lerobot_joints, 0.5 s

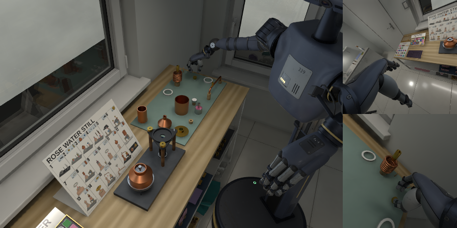R joints -48 40 49 72 77 -36 -23, 153 -741 87, 0 0 -100, 79 -62 0, 28, tips 15 26 124, 24 68 125, 6 68 125, -10 40 66, -22 39 60. L joints 49 79 -10 128 83 -99 40, 410 351 521, 0 0 -100, -100 0 0, 96, tips 15 12 123, 21 -106 124, 4 -106 125, -13 -107 122, -28 -104 102. Torso joints 801. Base. Camera 810 645 1077, -26 -70 -66, -94 33 2
{"right_j1.pos": -48.1, "right_j2.pos": 39.7, "right_j3.pos": 49.3, "right_j4.pos": 72.0, "right_j5.pos": 77.3, "right_j6.pos": -36.4, "right_j7.pos": -23.5, "right_grip.pos": 29, "right_thumb_x.pos": 14.6, "right_thumb_y.pos": 25.5, "right_thumb_z.pos": 123.8, "right_index_x.pos": 24.0, "right_index_y.pos": 68.0, "right_index_z.pos": 125.2, "right_middle_x.pos": 5.9, "right_middle_y.pos": 68.4, "right_middle_z.pos": 125.4, "right_ring_x.pos": -9.9, "right_ring_y.pos": 39.8, "right_ring_z.pos": 66.0, "right_little_x.pos": -21.6, "right_little_y.pos": 38.7, "right_little_z.pos": 59.7, "left_j1.pos": 49.2, "left_j2.pos": 78.6, "left_j3.pos": -10.0, "left_j4.pos": 128.3, "left_j5.pos": 82.7, "left_j6.pos": -98.8, "left_j7.pos": 40.2, "left_grip.pos": 100, "left_thumb_x.pos": 15.0, "left_thumb_y.pos": 12.0, "left_thumb_z.pos": 123.1, "left_index_x.pos": 21.1, "left_index_y.pos": -105.7, "left_index_z.pos": 124.2, "left_middle_x.pos": 4.0, "left_middle_y.pos": -106.2, "left_middle_z.pos": 125.3, "left_ring_x.pos": -12.5, "left_ring_y.pos": -106.9, "left_ring_z.pos": 121.5, "left_little_x.pos": -28.1, "left_little_y.pos": -104.4, "left_little_z.pos": 102.2, "t1.pos": 800.9, "forward.pos": 0.0, "left.pos": 0.0, "turn_left.pos": 0.0}

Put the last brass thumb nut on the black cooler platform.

{"right_j1.pos": -43.6, "right_j2.pos": 40.5, "right_j3.pos": 49.0, "right_j4.pos": 62.3, "right_j5.pos": 83.5, "right_j6.pos": -36.7, "right_j7.pos": -35.1, "right_grip.pos": 29, "right_thumb_x.pos": 14.4, "right_thumb_y.pos": 25.6, "right_thumb_z.pos": 123.8, "right_index_x.pos": 24.0, "right_index_y.pos": 67.9, "right_index_z.pos": 125.1, "right_middle_x.pos": 5.9, "right_middle_y.pos": 68.3, "right_middle_z.pos": 125.1, "right_ring_x.pos": -9.9, "right_ring_y.pos": 39.8, "right_ring_z.pos": 66.0, "right_little_x.pos": -21.4, "right_little_y.pos": 38.6, "right_little_z.pos": 59.6, "left_j1.pos": 49.3, "left_j2.pos": 78.5, "left_j3.pos": -10.1, "left_j4.pos": 128.3, "left_j5.pos": 82.7, "left_j6.pos": -98.9, "left_j7.pos": 40.2, "left_grip.pos": 100, "left_thumb_x.pos": 15.0, "left_thumb_y.pos": 12.0, "left_thumb_z.pos": 123.1, "left_index_x.pos": 21.1, "left_index_y.pos": -105.7, "left_index_z.pos": 124.2, "left_middle_x.pos": 4.0, "left_middle_y.pos": -106.2, "left_middle_z.pos": 125.3, "left_ring_x.pos": -12.5, "left_ring_y.pos": -106.9, "left_ring_z.pos": 121.5, "left_little_x.pos": -28.1, "left_little_y.pos": -104.4, "left_little_z.pos": 102.2, "t1.pos": 801.0, "forward.pos": 0.0, "left.pos": 0.0, "turn_left.pos": 0.0}
